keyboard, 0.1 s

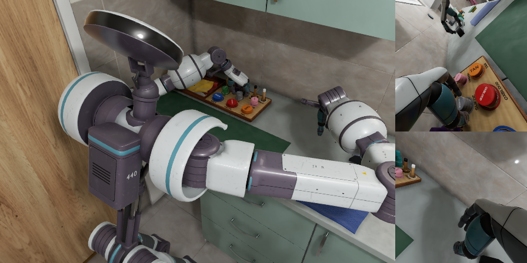R 494 891 1010, 0 100 0, 52 0 85, 40, tips 21 28 153, 30 88 154, 6 88 155. L 181 951 1375, 12 96 24, -90 1 44, 28, tips 21 -24 153, 22 -92 154, 9 -54 92. Base. Camera 1004, -3 66 75, 100 5 0

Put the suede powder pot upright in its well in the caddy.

L> r7
